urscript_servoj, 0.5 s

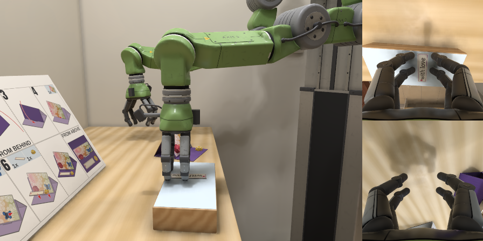R joints 19 7 54 35 138 125 -15, 535 -342 79, -6 6 -100, -67 73 9, 60, tips 18 -38 146, 18 38 147, -18 38 147, -18 -38 147. L joints -6 12 60 14 33 -104 101, 590 147 59, 1 0 -100, -46 -89 0, 33, tips 18 24 146, 18 -24 147, -18 -24 147, -18 24 146. Torso joints 761. Base. Camera 807 667 274, -39 -90 -18, -92 40 -1
servoj([0.3284, 0.1279, 0.9480, 0.6064, 2.4120, 2.1882, -0.2643]) # right
rq_move(133) # right
set_thumb([0.018, -0.038, 0.146]) # right
set_index([0.018, 0.038, 0.147]) # right
set_middle([-0.018, 0.038, 0.147]) # right
set_ring([-0.018, -0.038, 0.147]) # right
servoj([-0.0994, 0.2143, 1.0487, 0.2462, 0.5675, -1.8151, 1.7624]) # left
rq_move(189) # left
set_thumb([0.018, 0.024, 0.146]) # left
set_index([0.018, -0.024, 0.147]) # left
set_middle([-0.018, -0.024, 0.147]) # left
set_ring([-0.018, 0.024, 0.146]) # left
set_torso([0.761])
set_base([0.000, 0.000, 0.0000])

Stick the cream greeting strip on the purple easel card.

servoj([0.3281, 0.1288, 0.9478, 0.6058, 2.4118, 2.1885, -0.2642]) # right
set_thumb([0.018, -0.039, 0.146]) # right
set_middle([-0.018, 0.039, 0.147]) # right
servoj([-0.0992, 0.2130, 1.0468, 0.2475, 0.5662, -1.8110, 1.7608]) # left
rq_move(221) # left
set_thumb([0.018, 0.017, 0.146]) # left
set_index([0.018, -0.015, 0.147]) # left
set_middle([-0.018, -0.015, 0.147]) # left
set_ring([-0.018, 0.015, 0.146]) # left
